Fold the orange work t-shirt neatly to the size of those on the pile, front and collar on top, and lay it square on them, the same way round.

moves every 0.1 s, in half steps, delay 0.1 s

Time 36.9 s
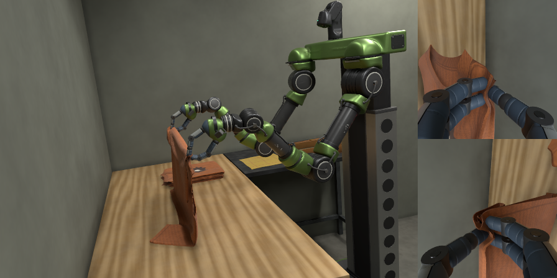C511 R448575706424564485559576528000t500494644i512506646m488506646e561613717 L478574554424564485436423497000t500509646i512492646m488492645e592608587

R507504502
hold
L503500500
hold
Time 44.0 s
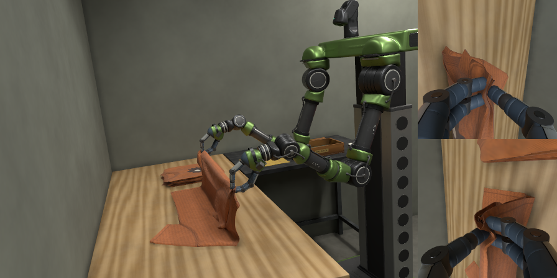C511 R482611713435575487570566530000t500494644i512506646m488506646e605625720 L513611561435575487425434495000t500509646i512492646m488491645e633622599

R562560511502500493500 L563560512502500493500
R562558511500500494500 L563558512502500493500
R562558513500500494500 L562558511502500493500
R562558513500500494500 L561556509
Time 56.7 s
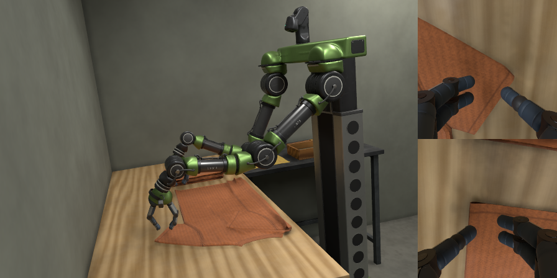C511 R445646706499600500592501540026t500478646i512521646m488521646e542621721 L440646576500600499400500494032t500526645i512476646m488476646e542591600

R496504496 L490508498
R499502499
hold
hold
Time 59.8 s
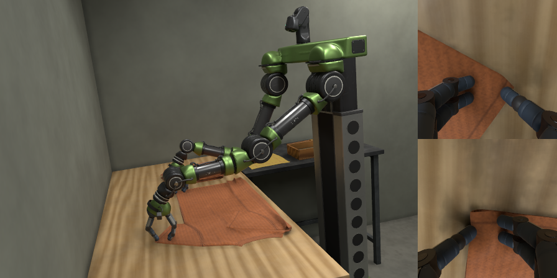C511 R444656705500600500592500540024t500478646i512520647m488520647e544621721 L438656576500600499400500494031t500525645i512476646m488476647e538586599

R506504503t500505500i500494500m500495500 L511502500t500496500i500504500m500505500
R507504502t500505500i500495500m500495500 L511502500t500496500i500504500m500504500
R507504502t500505500i500495500m500495500 L511502500t500496500i500504500m500505500
R507504502t500505500i500495500m500495500 L511502500t500496500i500504500m500504500
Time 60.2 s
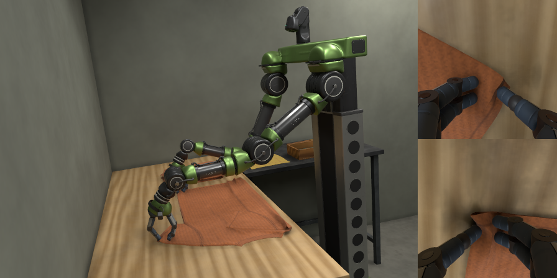C511 R444656705500600500592500540012t500485646i512514647m488515647e544621721 L439656576500600499400500494021t500520645i512481646m488481646e540588600

R507502502t500506500i500495500m500495500 L511502500t500496500i500504500m500504500
R507502502t500506500i500495500m500496500 L510502502t500496500i500504500m500504500
R506504503t500506499i500495500m500495500 L510502502t500496500i500504500m500504500
R507504504t500507499i500495500m500495500 L511502500t500496500i500504500m500504500
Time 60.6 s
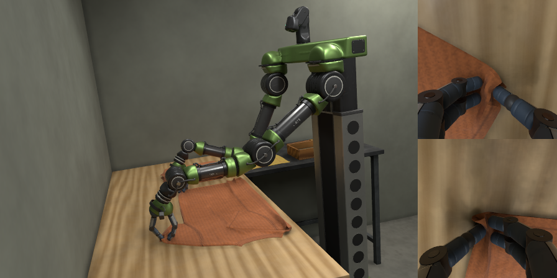C511 R445656706500600500592500540002t500490646i512509647m488510646e545622722 L440656576500600499400500494012t500515645i512486646m488486646e541590600

R508504503t500502499i500495500m500495500 L511502500t500496500i500504500m500504500
R508504503i500494500m500494500 L511502500t500496500i500504500m500504500
Ri500494499m500494499 Lt500496500i500504500m500504500
Ri500494499m500493499 Lt500496500i500504500m500504500
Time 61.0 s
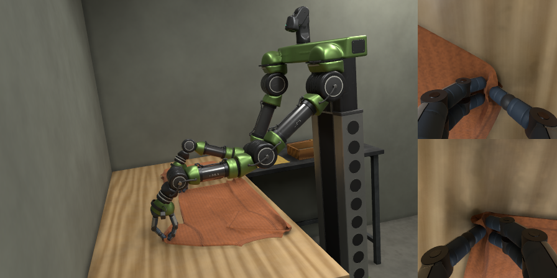C511 R446656706499600500592501540000t500489647i512506647m488507647e546622722 L441656576500600499400499494003t500511645i512490646m488491646e543592600

Rt500517492i500489495m500489495 Lt500496500i500504500m500504500
Rt500529484i500480489m500480489 Lt500496500i500504500m500505500
Rt500538474i500473482m500473482 Lt500497500i500505500m500505500
Rt500536476i500473483m500474484 Lt500500499i500506500m500506500
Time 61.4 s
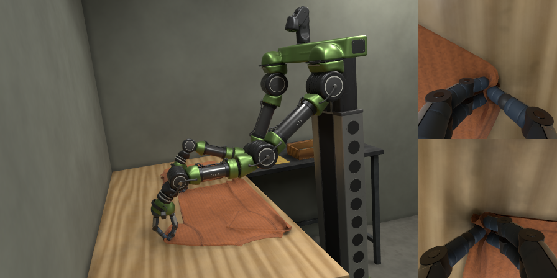C511 R447656706499600500592501540000t500490646i512503647m488504647e546622722 L442656576500600499400500494000t500508646i512493647m488493647e543593600

Rt500535476 Lt500500499i500506499m500506499
Rm500475485 Lt500484493i500512494m500512494
Lt500471484i500520488m500520488
Lt500464476i500526483m500527483
hold
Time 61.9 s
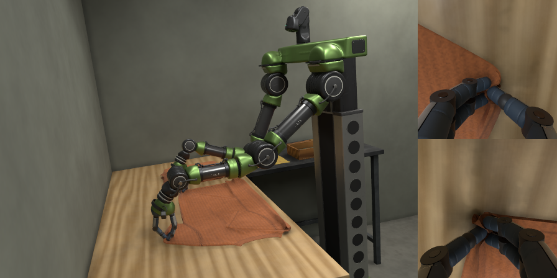C511 R447656706499600500592501540000t500491646i512503647m488503646e546622722 L442656576500600499400500494000t500508645i512496647m488495647e543593600

L504500502
R501500501 L504498502
R501498501499500501500 L504492502
R503494500500500503500 L504482502500500503500
R504490502500500506500 L507470502500500506500
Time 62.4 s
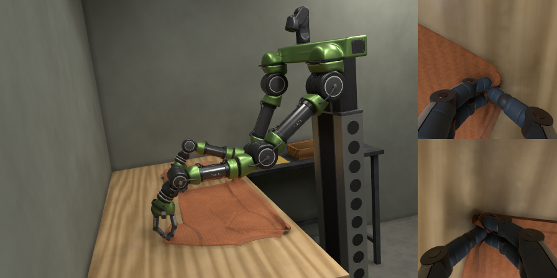C511 R446656706499600500592501540000t500491646i512503647m488503646e546622722 L442656576500600499400500494000t500508645i512496647m488495647e543593600

R507484502498500507500 L510462502498500507500
R507480502498500510500 L515454502498500507500
R508478500497500511500 L520450504498500510500
R510478502498500513500 L527448505498500510500
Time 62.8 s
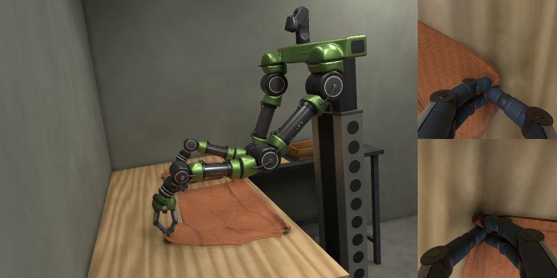C511 R447654706496600499592505540000t500491645i512503647m488503646e549623722 L443650576496600499400496494000t500508645i512496647m488495647e547597601

R513478502497500511500 L531448507498500510500
R514480503497500511500 L537448507498500510500
R517480503497500511500 L544452509498500510500
R520482504500500511500 L551456510498502510500
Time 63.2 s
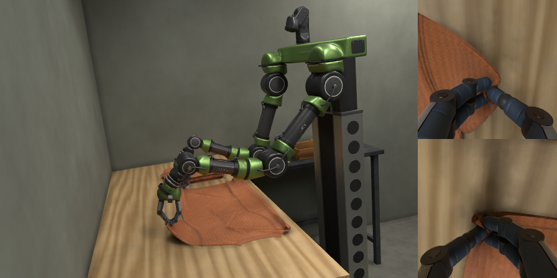C511 R449650706488599497591512539000t500491645i512503647m488503646e553625723 L448641577490599497401490495000t500508645i512496647m488495647e553604603

R521482505500500511500 L555458512498502510500
R523484504498500513500 L559460511498500510500
R524484505497500511500 L563464512498500510500
R524488505497500511500 L567468514498500510500
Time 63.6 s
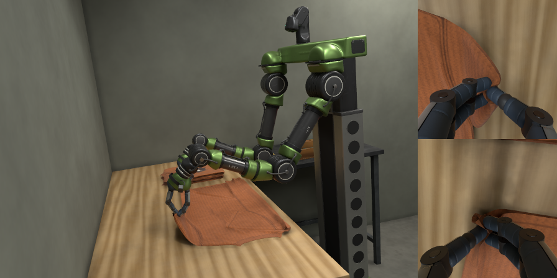C511 R452647707481598496590519539000t500491645i512503647m488503646e559627723 L457633579483598496402483495000t500508645i512496647m488495647e562611605

R524490505497500511500 L570472514498500510500
R527492505498500513500 L573476514498500510500
R530492505498500513500 L576480514498500510500
R528492507498500513500 L577484515498500510500
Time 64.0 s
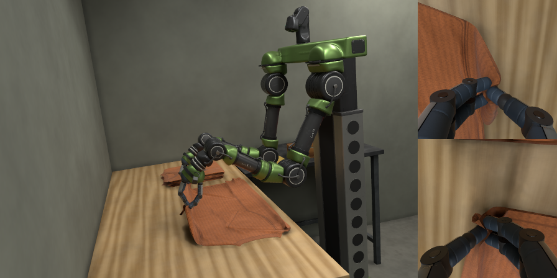C511 R456646708474596494588526539000t500491645i512503647m488503646e566628724 L469628582476597495403476496000t500508645i512496647m488495647e572618607

R528494507497500511500 L579488514498500510500
R528496507497500511500 L579494514498500510500
R530498505498500513500 L579500514498500510500
R530500505498500513500 L577504515498500510500
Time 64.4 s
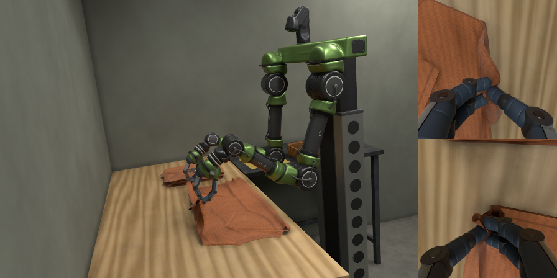C511 R460644709467594493586533538000t500491645i512503647m488503646e574629725 L483626584470595494405470496000t500508645i512496647m488495647e586624611

R530502505498500513500 L577506515497500508500
R527502505497500511500 L577510515497500508500
R527504505497500511500 L574514515498500510500
R525504504498500513500 L573518514498500510500
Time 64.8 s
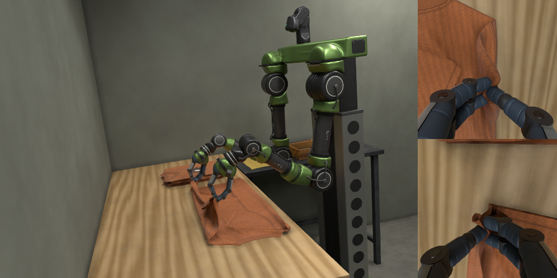C511 R465645710460591492583540538000t500491645i512503647m488503646e584629725 L496627587464593492407464496000t500508645i512496647m488495647e601628615

R527506505500500511500 L570522514498500510500
R524508505500500511500 L567528514498500510500
R524510505497500511500 L563530512498500510500
R521512505495500513500 L559534511498500510500
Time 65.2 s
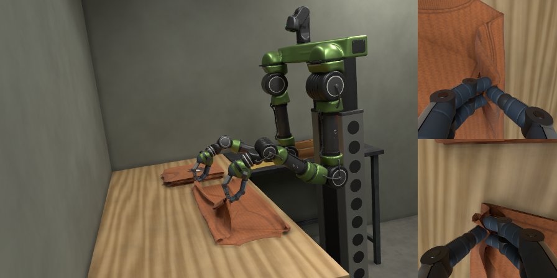C511 R469646711453588491580546538000t500491645i512503647m488503646e592629726 L509631589458590491409458497000t500508645i512496647m488495647e618629621

R520514504497500514500 L553538510498500513500
R518514505498500513500 L549542509498500513500
R517514503500500511500 L544544509498500510500
R514514503498500507500 L537544507
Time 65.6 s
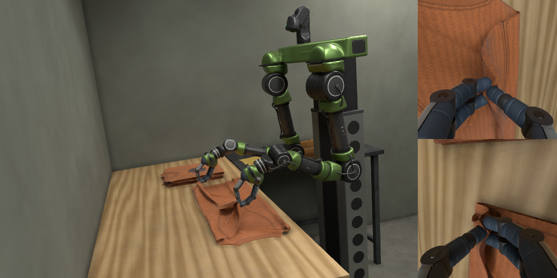C511 R473648711447584489576553537000t500491645i512503647m488503646e600628726 L518637591452587490413451497000t500508645i512496647m488495647e635627629

R510516502498500504500 L530546505
R507516502 L523544504
R507514502 L517542503
R506512500 L513536502
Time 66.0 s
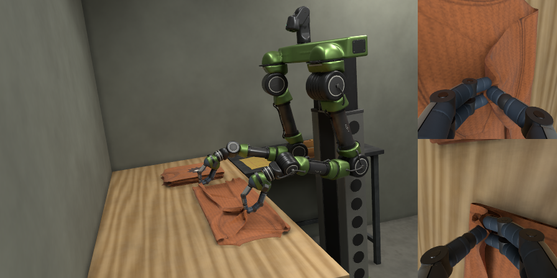C511 R474651712444582489574556536000t500491645i512503647m488503646e604627726 L524645592450586490414450498000t500508645i512496647m488495647e644624633

R504510502 L508530500
R503508500 L506524500
L503516500
L501510501
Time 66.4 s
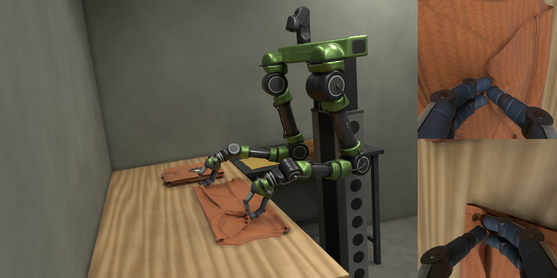C511 R475653712444582489574556536000t500491645i512503647m488503646e605626726 L525651592450586490414450498000t500508645i512496647m488495647e646623635

R500500500
hold
hold
hold
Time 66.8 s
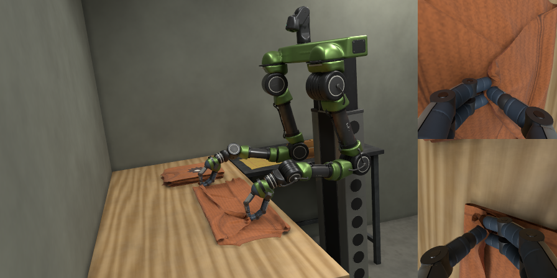C511 R475653712444582488574556536000t500491645i512503647m488503646e605626726 L525653592450586490414450498000t500508645i512496647m488495647e646623635

hold
hold
L500498500
hold
hold
L500500500
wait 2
Rt500530480i500477486m500479487 Lt500470480i500522486m500524485
R503500500t500514491i500493494m500494495 Lt500487491i500507494m500508493
Rt500493499i500512499m500512500 Lt500507499i500488499m500489499
Rt500485500i500518500m500519501 Lt500516501i500482500m500483500
R501498501t500483501i500519501m500519501 Lt500518502i500481501m500482501
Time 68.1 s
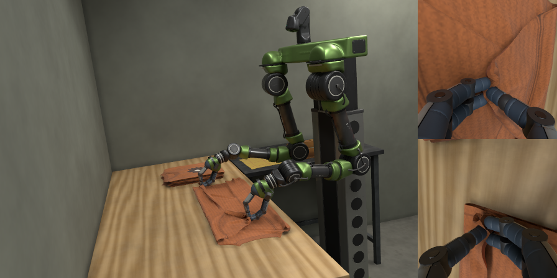C511 R475653712444582488574556536000t500491644i512506645m488506645e605626726 L525653592450586490414450498000t500508643i512494645m488493645e646623635

Rt500490501i500511501m500511501 Lt500511501i500489501m500489501
Rt500497501 Lt500503500i500497500m500496500
Ri500500501m500500501
R503500500 Li500501500m500501500
L503498500
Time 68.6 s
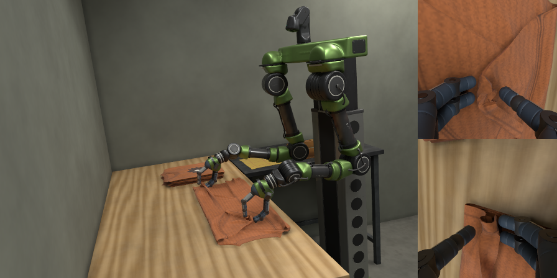C511 R475653712444582488574556536029t500476646i512522647m488522647e605626726 L525653592450586490414450498028t500523645i512478646m488477646e646623635

R506498500 L504498502
R507498502m500501500 L504498502
R507498502 L504498502
R507498502 L506498500
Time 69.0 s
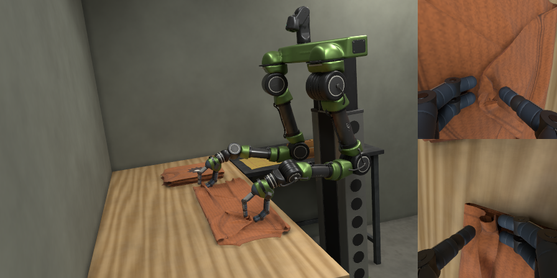C511 R476653712444582488574556536028t500476646i512522647m488522647e606626726 L526653592450586490414450498028t500523645i512478646m488478646e646623635

R507496502 L507496502
R507496502501500499500 L507496502
R507496502 L507496502
R507496502500500497500 L510496502500500497500
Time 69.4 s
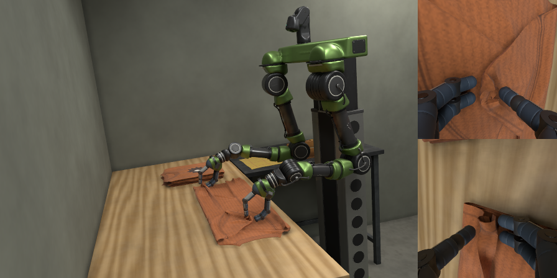C511 R477653712444582489575556536028t500476646i512522647m488522647e607626725 L527652593450586490414450498028t500523645i512478646m488478646e647622635

R507494502500500497500 L510494502
R510492502500500494500 L513494502502500496500
R511492503502500493500 L514492503502500496500
R514490503502500493500 L517490503502500493500
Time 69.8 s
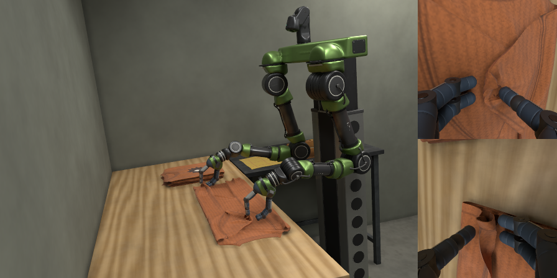C511 R478652713446584489576554537028t500476646i512522647m488522647e607626725 L528651593452587490413451498028t500523645i512478646m488478646e648622636

R514488503502500490500 L518486502502500493500
R514486503502500490500 L518486502500500492500
R513484502503500489500 L515484502500500492500
R513482502502500487500 L511482503502500490500
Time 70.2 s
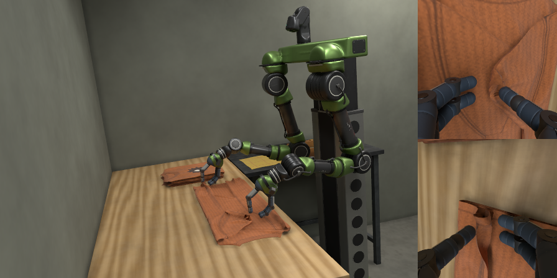C511 R481650713451587490579549537028t500476646i512522647m488522647e607626725 L531649593456589491411455497028t500523645i512478646m488478646e648622636

R513478502503500486500 L506478503502500490500
R511476503503500486500 L503476503503500489500
R511472503505498485500 L500474506502502487500
R511468503505494482500 L497468508502504485500
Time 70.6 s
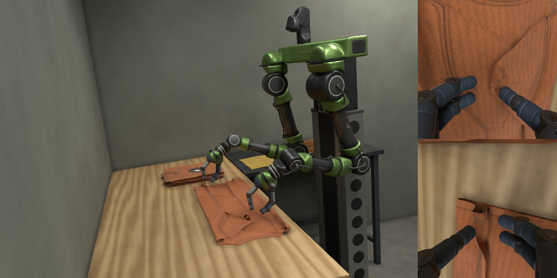C511 R483646714458591492583541538028t500476646i512522647m488522647e604627725 L533645594462592492408461497028t500523645i512478646m488478646e646623635

R510460505506492480500 L495464513501508483500
R510456505508490479500 L492458515501510480500
R508452503509488478500 L492454518501510480500
R508450503509486478500 L491452519502512479500
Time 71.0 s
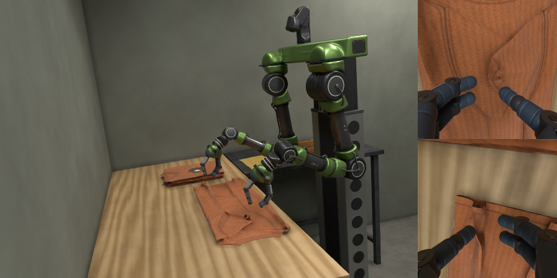C511 R485639714470595494585530544028t500476646i512522647m488522647e596628725 L532639596472596494404472501028t500523645i512478646m488478646e639626630

R507454504508488479500 L491458517501510480500
R506464503505490485500 L492466512502508485500
R504476502502494490500 L497478508502504490500
R504488502
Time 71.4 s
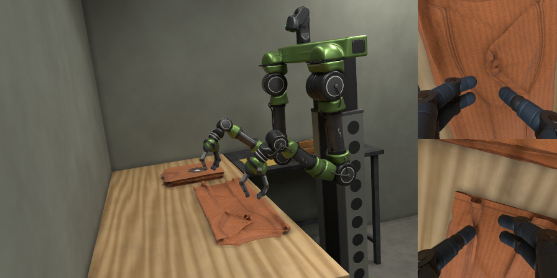C511 R486632715481598496584518551028t500476646i512522647m488522647e583629725 L530632599482598496402482506028t500523645i512478646m488478646e626629624

hold
L501498501
hold
hold
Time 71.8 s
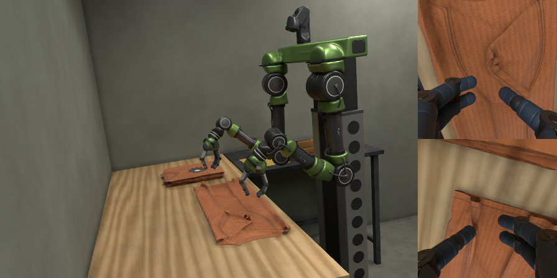C511 R487631715483598496584517552028t500476646i512522647m488522647e581629725 L530631600483599496402483507028t500523645i512478646m488478646e624629623

hold
hold
R501500499
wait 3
L499500499499500499500
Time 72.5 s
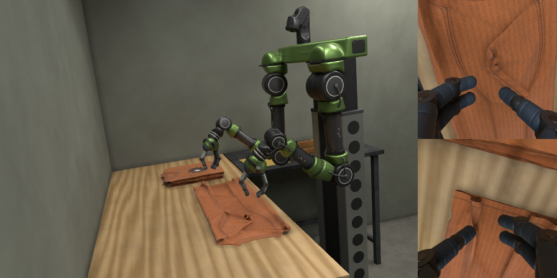C511 R486632715483598496584517552028t500476646i512522647m488522647e581629725 L530631600483599496402483507028t500523645i512478646m488478646e624629623

L492502497500500497500
L480506494502498493500
L472512491503496492500
L462518489503492486500
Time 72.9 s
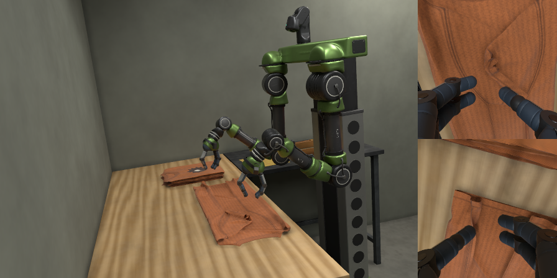C511 R486632715483598496584517552028t500476646i512522647m488522647e581629725 L528632599486599497401486506028t500523645i512478646m488478646e621629622

L455522487503492486500
L450528484503490483500
L450534484503492483500
L457538486502492485500
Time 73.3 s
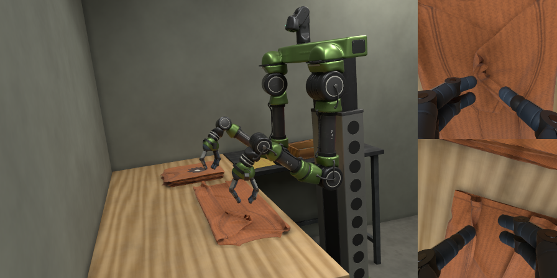C511 R486632715483598496584517552028t500476646i512522647m488522647e581629725 L520637596496600499400496501028t500523645i512478646m488478646e610629619

L464540490502494487500
L472544493502494490500
L479546495502496493500
L485548495500496494500
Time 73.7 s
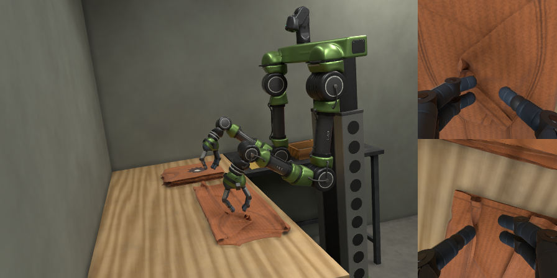C511 R486632715483598496584517552028t500476646i512522647m488522647e581629725 L513645594504600500400504497028t500523645i512478646m488478646e602628616

L489544497502496496500
L492538500
L496532501
L499524501500500500500
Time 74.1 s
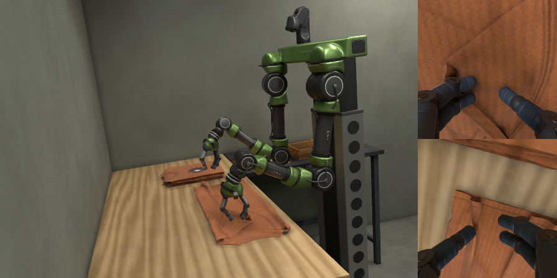C511 R486632715483598496584517552028t500476646i512522647m488522647e581629725 L511652594507600501400507495028t500523645i512478646m488478646e601628616

L501514501
hold
L503502500
hold
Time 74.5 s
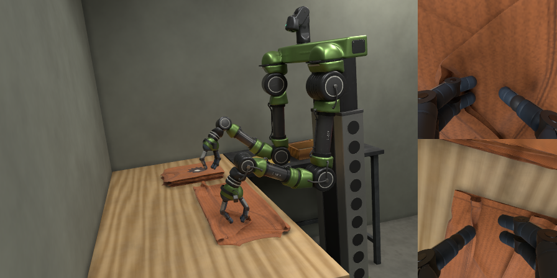C511 R486632715483598496584517552028t500476646i512522647m488522647e581629725 L510655594507600501400507495027t500523645i512478646m488478646e602628616

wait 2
Li500481501m500481501
Li500475502m500475502
Li500475501m500475501
Lt500500501i500476499m500476499
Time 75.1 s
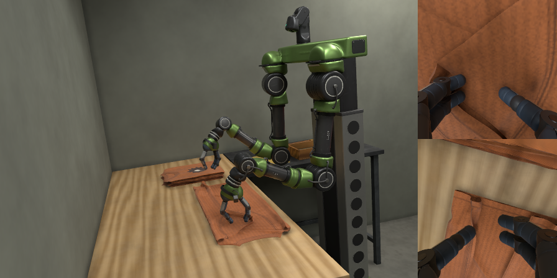C511 R486632715483598496584517552028t500476646i512522647m488522647e581629725 L511655594507600501400507495045t500523645i512460648m488460648e602628616

Li500481499m500481499
Li500485499m500485499
Li500489499m500488499
Li500490499m500490499
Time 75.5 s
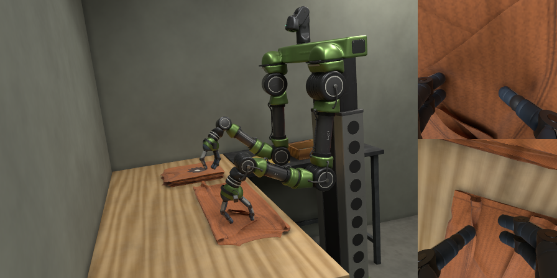C511 R486632715483598496584517552028t500476646i512522647m488522647e581629725 L511655594507600501400507495068t500523646i512438647m488438647e602628616

Li500491499m500490499
Li500491498m500491498
Li500491498m500491497
Li500492498
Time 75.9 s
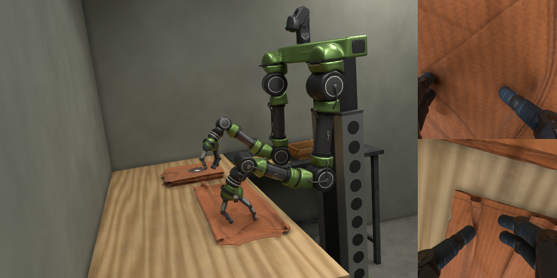C511 R486632715483598496584517552028t500476646i512522647m488522647e581629725 L511655594507600501400507495080t500523646i512426646m488425646e602628616

hold
hold
Lm500499500
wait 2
R501490501e497490500 L501492501e500490500
R501474501e497476500 L501476501e500476500
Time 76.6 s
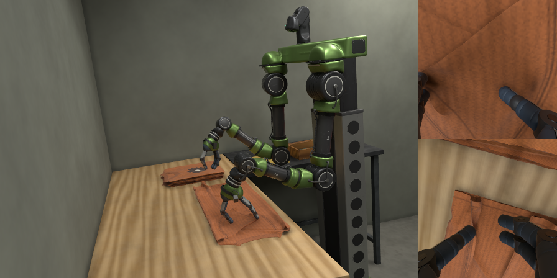C511 R486632715483598496584517552028t500476646i512522647m488522647e581629725 L511655594507600501400507495086t500523646i512419644m488420644e602628616

R503454500e494460500 L501458501e497460500
R503440500e490452501 L503442500e496452498
R501440499e492450500 L503440500e496450498
R500444500e493450501 L501442499e496450498
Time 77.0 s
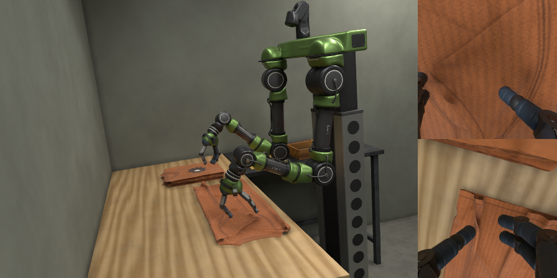C511 R486623715483598496584517551028t500476646i512522647m488522647e580624725 L511647594507600501400507495086t500523646i512419644m488420644e602623616

R501450499e497450500 L500448500e497450500
R503450500e497450500 L500450500e497450500
R503452500e500450500 L501452501e499450499
R501458501e504450499 L503458500e501450501
